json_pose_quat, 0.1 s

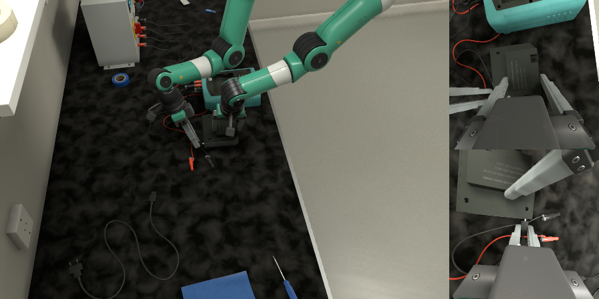R 267 -305 24, 7 39 -92, 90 37 22, 14. L 197 -221 45, -31 -21 -93, -37 93 -9, 70. Base. Camera 1167 111 1074, -63 -22 -74, -29 95 -4
{"right": {"position": [0.267, -0.305, 0.024], "rotation": [0.080, -0.527, -0.825, -0.187], "gripper": 0.014}, "left": {"position": [0.197, -0.221, 0.045], "rotation": [0.176, 0.176, -0.965, 0.079], "gripper": 0.070}, "base": [0.000, 0.000, 0.000]}

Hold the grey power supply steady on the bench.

{"right": {"position": [0.265, -0.302, 0.024], "gripper": 0.000}, "left": {"gripper": 0.052}}
